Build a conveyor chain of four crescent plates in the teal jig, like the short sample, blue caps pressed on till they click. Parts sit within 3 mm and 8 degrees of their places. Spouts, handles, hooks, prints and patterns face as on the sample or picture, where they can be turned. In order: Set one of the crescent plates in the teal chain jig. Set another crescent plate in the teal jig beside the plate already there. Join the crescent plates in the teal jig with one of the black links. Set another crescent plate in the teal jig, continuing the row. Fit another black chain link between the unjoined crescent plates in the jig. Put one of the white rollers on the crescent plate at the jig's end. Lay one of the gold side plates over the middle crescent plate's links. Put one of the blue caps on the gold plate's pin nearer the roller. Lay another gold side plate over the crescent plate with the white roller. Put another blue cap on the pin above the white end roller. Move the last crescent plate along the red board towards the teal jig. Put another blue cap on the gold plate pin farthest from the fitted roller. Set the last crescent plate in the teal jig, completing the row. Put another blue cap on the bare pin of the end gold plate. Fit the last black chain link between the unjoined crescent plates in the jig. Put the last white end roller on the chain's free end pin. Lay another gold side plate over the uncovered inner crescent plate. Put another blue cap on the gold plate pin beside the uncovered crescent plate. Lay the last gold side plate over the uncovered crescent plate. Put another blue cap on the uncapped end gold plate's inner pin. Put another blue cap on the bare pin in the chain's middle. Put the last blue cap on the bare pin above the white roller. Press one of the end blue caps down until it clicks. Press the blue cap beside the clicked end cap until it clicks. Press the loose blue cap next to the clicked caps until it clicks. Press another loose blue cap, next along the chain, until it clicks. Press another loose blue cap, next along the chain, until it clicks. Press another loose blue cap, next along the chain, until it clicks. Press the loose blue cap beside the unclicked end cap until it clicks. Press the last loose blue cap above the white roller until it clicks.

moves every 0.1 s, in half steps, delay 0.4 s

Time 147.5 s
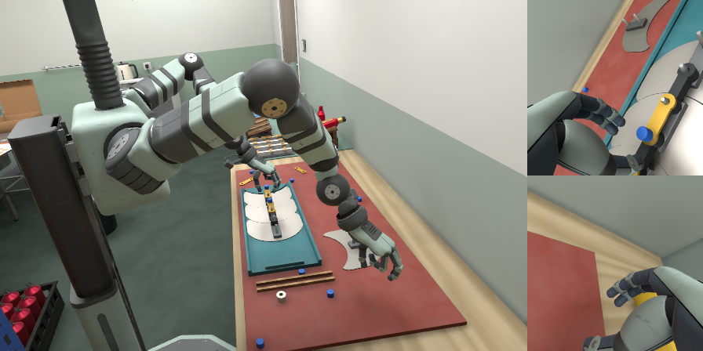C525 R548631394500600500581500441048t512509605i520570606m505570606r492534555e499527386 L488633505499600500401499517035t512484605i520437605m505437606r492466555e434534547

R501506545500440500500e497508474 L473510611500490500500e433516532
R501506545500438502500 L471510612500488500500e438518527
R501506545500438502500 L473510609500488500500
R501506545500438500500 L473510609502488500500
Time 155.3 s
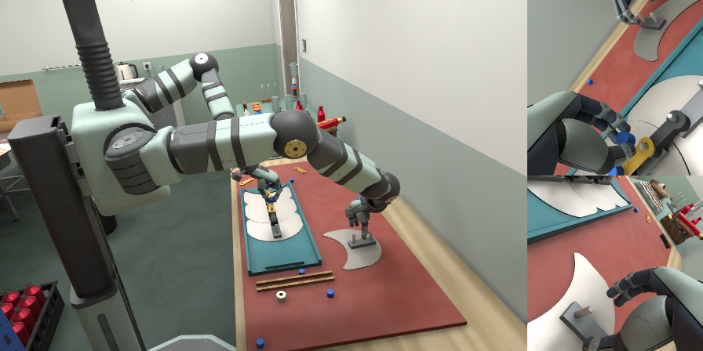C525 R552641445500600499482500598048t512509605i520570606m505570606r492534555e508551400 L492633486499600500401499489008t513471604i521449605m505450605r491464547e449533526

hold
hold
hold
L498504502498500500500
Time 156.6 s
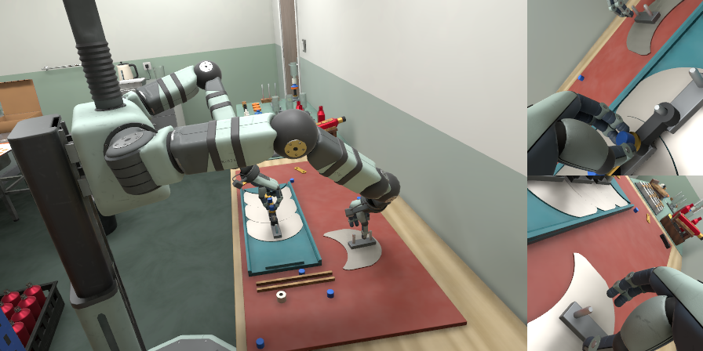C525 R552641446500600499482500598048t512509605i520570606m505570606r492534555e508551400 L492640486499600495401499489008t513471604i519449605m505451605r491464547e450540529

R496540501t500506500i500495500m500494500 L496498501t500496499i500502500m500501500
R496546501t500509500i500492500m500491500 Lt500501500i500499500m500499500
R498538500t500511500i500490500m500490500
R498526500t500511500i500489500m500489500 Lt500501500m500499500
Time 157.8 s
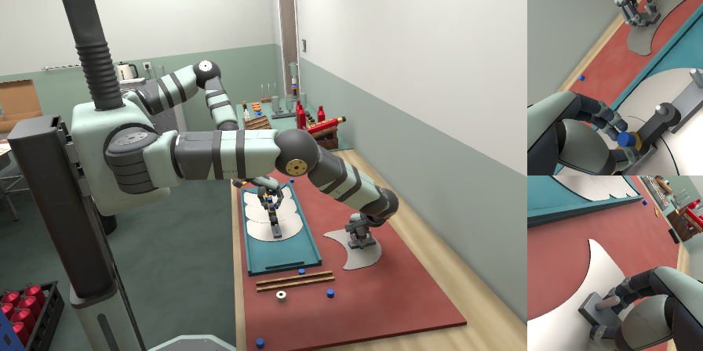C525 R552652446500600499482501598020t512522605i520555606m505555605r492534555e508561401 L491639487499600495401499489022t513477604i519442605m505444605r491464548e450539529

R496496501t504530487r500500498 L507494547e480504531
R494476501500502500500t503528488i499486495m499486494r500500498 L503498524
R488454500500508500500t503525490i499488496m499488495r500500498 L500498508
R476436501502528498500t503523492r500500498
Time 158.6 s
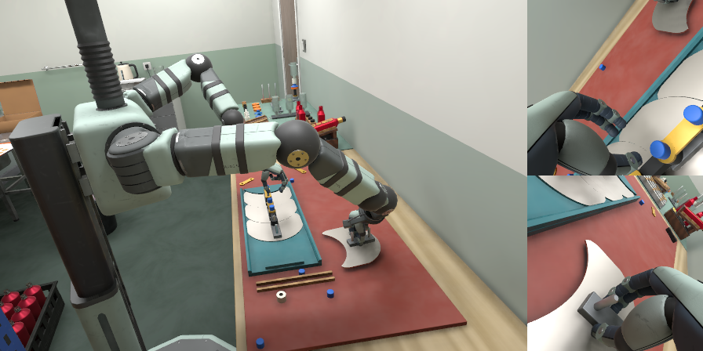C525 R551648445499600499487501599019t512523604i520555605m506555605r492534550e508556400 L495635504499600500401499489029t513481604i519440605m505440605r491467555e441534540

R426488498500558500500t502517495
R428490498500558500500i499492498r500501499
R424496495498560500500t501510497i500494499
R424506497498560500500t498489504i501505502m500505502r500499506
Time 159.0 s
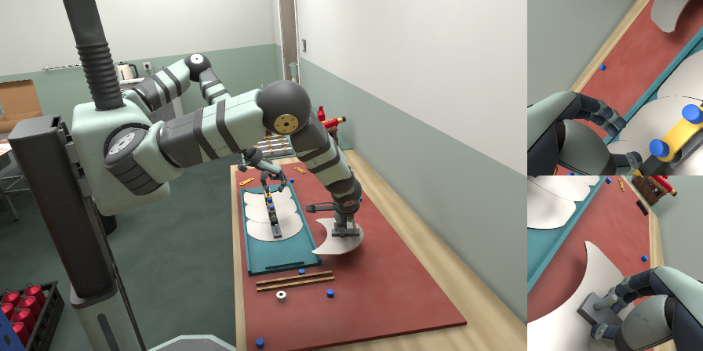C525 R538640445500600499529501596020t513523604i520555605m506555605r492535548e504536392 L495634504499600500401499489029t513481604i519440605m505440605r491467555e441534540

R428506498498558500500r500498506
R434502497500554500500r500499505e503496565
R441496500500548498500r500499504e501498575
R461498500500530500500e498500562
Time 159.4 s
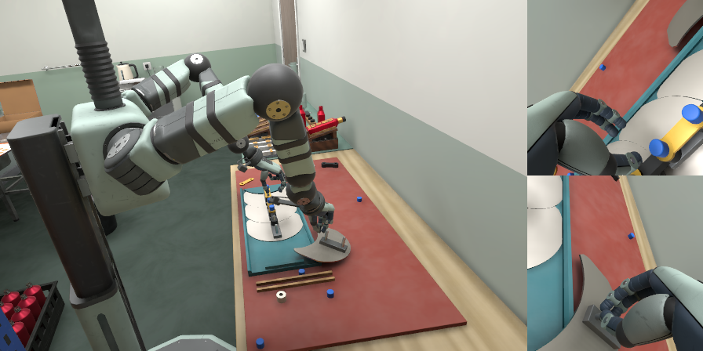C525 R523638445499600500567501574000t514538600i519547604m505547603r492536547e501529390 L495634504499600500401499489029t513481604i519440605m505440605r491467555e441534540

R484498499500512500500e498500531
hold
R500500498
hold
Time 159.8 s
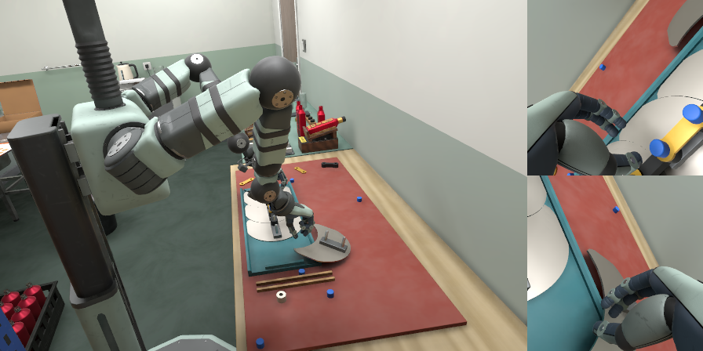C525 R510639444499600499589501546014t512526605i520553606m505552605r492534554e502528403 L495634504499600500401499489029t513481604i519440605m505440605r491467555e441534540

hold
hold
L498500500
L500502500
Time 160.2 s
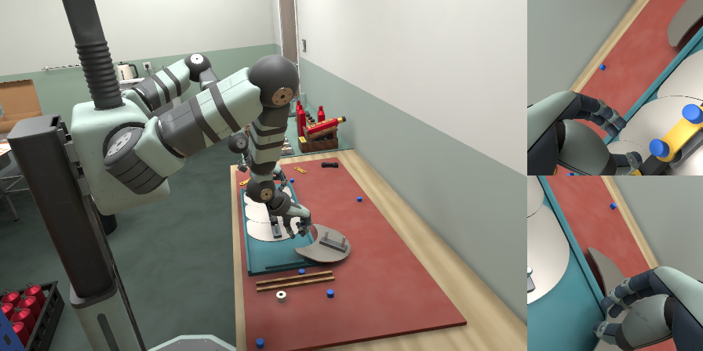C525 R509639444499600499590501543014t512526605i520553606m505552605r492534555e501528407 L495634504499600500401499489029t513481604i519440605m505440605r491467555e441534540

hold
hold
hold
R512492500499490504500t500497500i500502500m500503501
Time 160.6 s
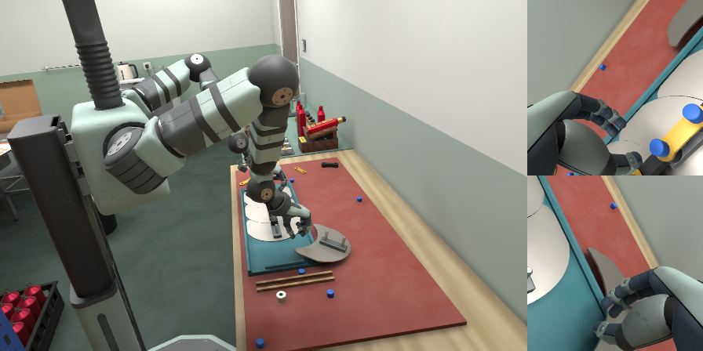C525 R509639444499600499590501543014t512526605i520553606m505552605r492534555e501528407 L495634504499600500401499489029t513481604i519440605m505440605r491467555e441535540

R527486501499480506500t500494500i500506500m500507501
R539482500502474508500t500491500i500509500m500509500
R543482500502470510500t501489500i500511500m500511500
R545484501502468512500t501490500i500510500m500510500
R546486503502466512500t500493500
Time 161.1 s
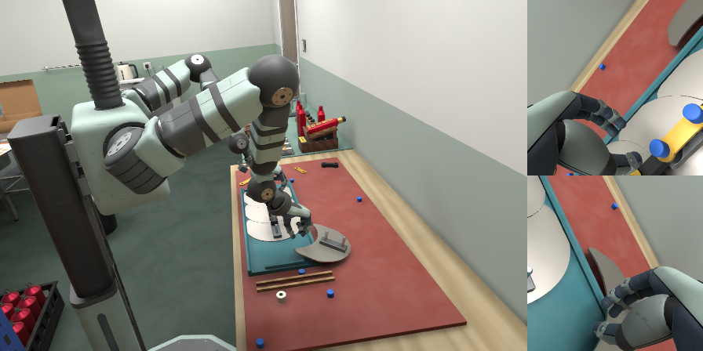C525 R510639444499600499590502544015t512526605i520553606m505553605r492534555e501527404 L495635504499600500401499489029t513481604i519440605m505440605r491467555e441535540

R546494503502466512500
R546500503504468511500
R544506504504468511500
R541510502504470511500
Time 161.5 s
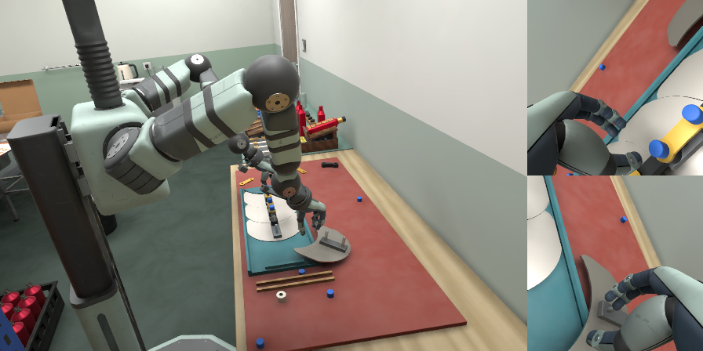C525 R519635444491600499577508563039t513514605i520565606m505565606r492534555e500526391 L495635504499600500401499489029t513481604i519440605m505440605r491467555e441535540

R531514502504474509500
R518516500504480507500
R506510501503490504500
hold
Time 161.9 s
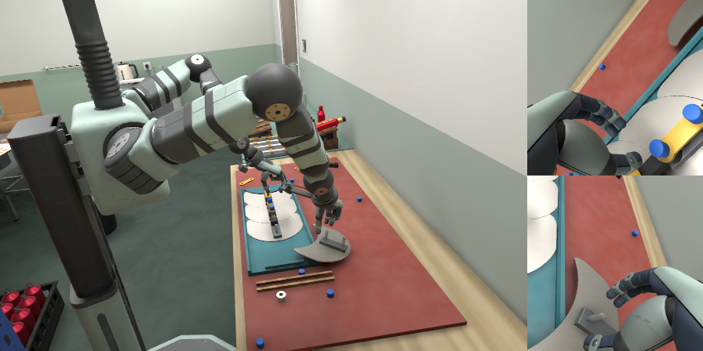C525 R529635445483599499558511580045t512511605i520568606m505568606r492534555e501529388 L495635504499600500401499489029t513481604i519440605m505440605r491467555e441535540

hold
R496498501500500500500
hold
R496512501t500505500i500497500m500496500
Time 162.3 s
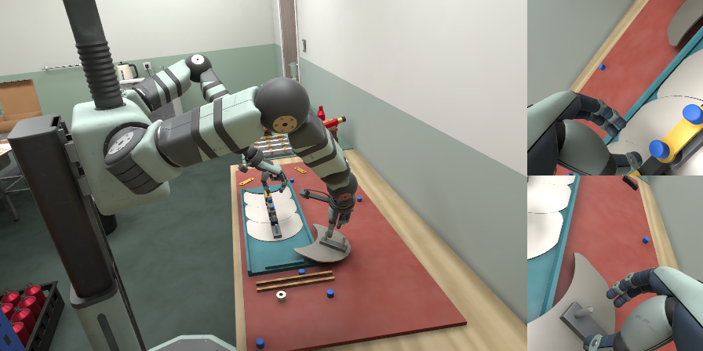C525 R534638445478597498545512588045t512511605i520568606m505568606r492534555e504535390 L495635504499600500401499489029t513481604i519440605m505440605r491467555e441535540

R492534500t500508500i500493500m500493500
R487544498t500511500i500490500m500490500
R487540498t500511500i500489500m500489500
R490530500t500507500m500494500
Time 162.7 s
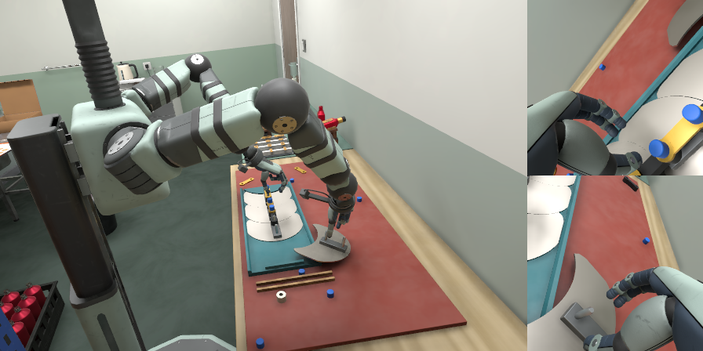C525 R534638445478597498545512588045t512511605i520568606m505568606r492534555e504535390 L495635504499600500401499489029t513481604i519440605m505440605r491467555e441535540

R492518500t500504499i500493499m500494499
R496508501t501508497m500496498
R496502501498500500500t501510497m500496498r500500499
R496502499t501513497i499495498m500495498r500500498
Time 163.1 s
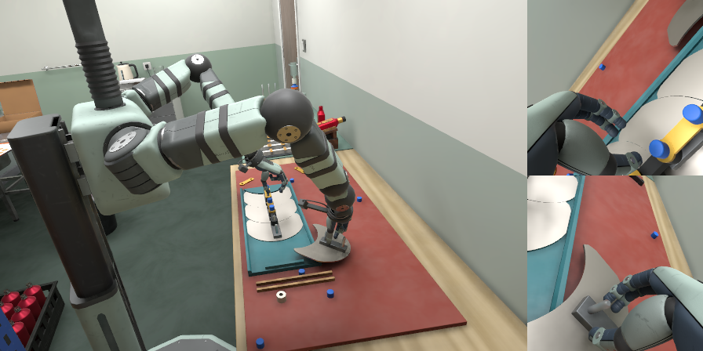C525 R533646445478597498545512588025t512521605i520559606m505558606r492534555e505540391 L495635504499600500401499489029t513481604i519440605m505440605r491467555e441535540

Rt501514497i499494499
Rt502515496i499494498r500500498
Rt502516496i499493498m500494498r500501498
hold
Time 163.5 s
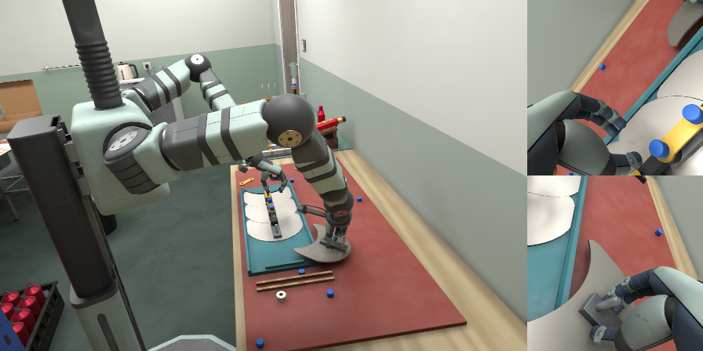C525 R532649445478597498545512588021t512521604i520555606m505555605r492534555e506542392 L495635504499600500401499489029t513481604i519440605m505440605r491467555e441535540

Rt502517495i499492498m499493498
Rt502519494m499492497r500500499
Ri499491497
Rt502521493i498490497m500491497
R496496501
R496488499t503523492i498489497m500490496r500500499
R492476500500502498500
R488466500500506498500t503524491i499487496m499488495r500501499
R482458504499512496500 L494496499
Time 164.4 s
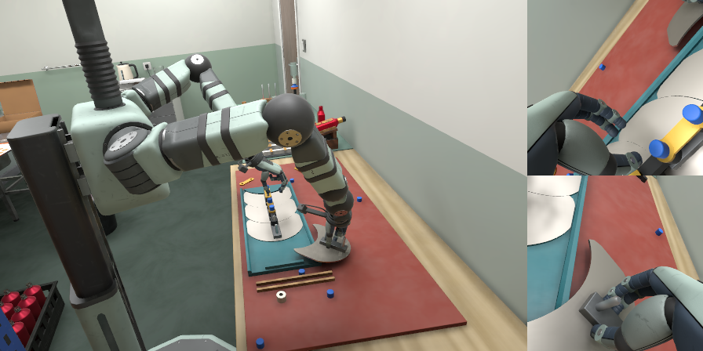C525 R532649445478597498545512588020t512522604i520555605m505555605r492534551e506542392 L495635504499600500401499489029t513481604i519440605m505440605r491467555e441535540

R476454501496520493500t504526490i498486495m499487494r500501499e489470486
R470462502495526493500t504527489e487468488
R467472500495528493500t504528489i498485495m500486494r500500499e491478498
R465482499496526493500t504528488r500500498e493482507
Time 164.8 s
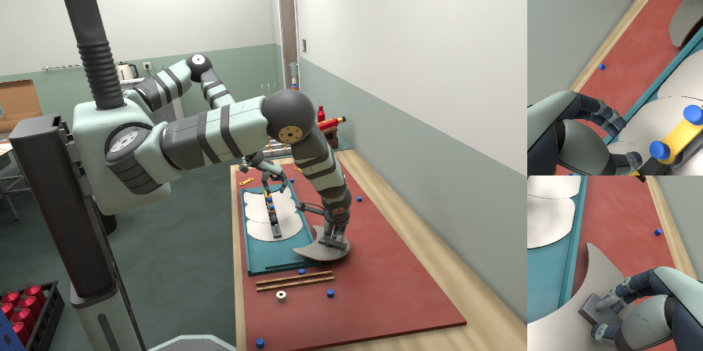C525 R531647444478597497546513588020t512523604i520555606m506555605r492534550e505539391 L495635504499600500401499489029t513481604i519440605m505440605r491467555e441535540

R464486501496528493500e495482515
R462488502496528493500t504527489
R459488500496528493500t504525490i497486495m499487494
R461490500496528493500t504524491i497487495r500501499
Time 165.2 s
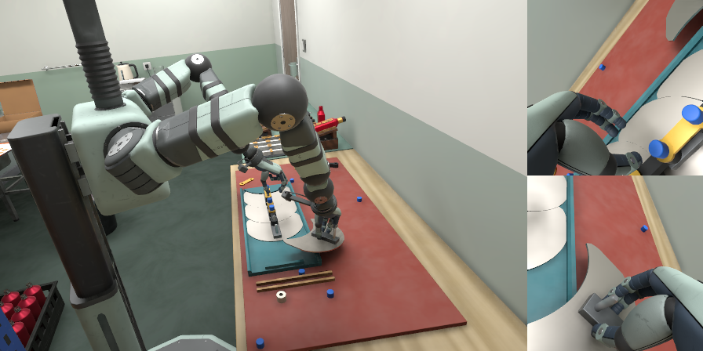C525 R526640444482598498562513577019t512523604i520555606m505555605r492536549e502532388 L495635504499600500401499489029t513481604i519440605m505440605r491467555e441535540

R461490500496528493500t504523492m499488495
R461492500496528493500t504522492i498487496
R460492502496528493500t503523492
R460492502498530492500
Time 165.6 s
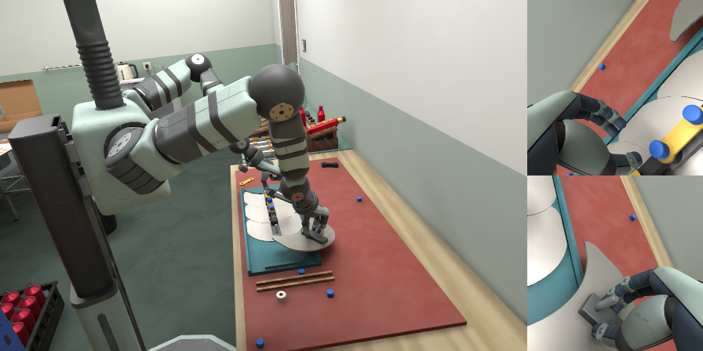C525 R519639444486599499575511565019t512524604i521555606m506556606r492536547e501529391 L495635504499600500401499489029t513481604i519440605m505440605r491467555e441535540

R459492500499530494500
R459494500499530494500
R461496500499530494500t502523492
R463502499501530494500t502522492i499488496m499489495
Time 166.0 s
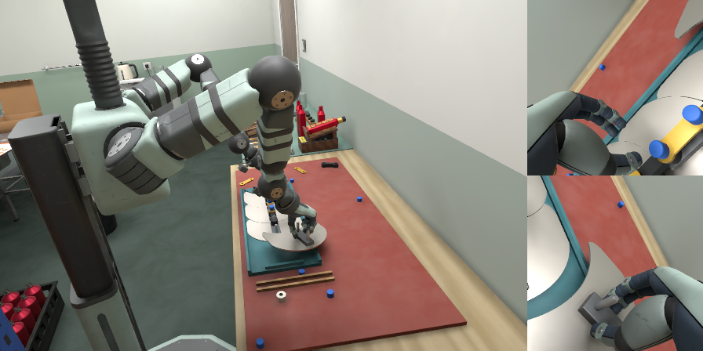C525 R511639444492600498589508545020t513523604i520555606m505555606r492537547e501527402 L495635504499600500401499489029t513481604i519440605m505440605r491467555e441535540

R465508499500530492500e467538600
R471514500501524494500t502521492e471544579
R480516500e481538549
R491512498e494524520
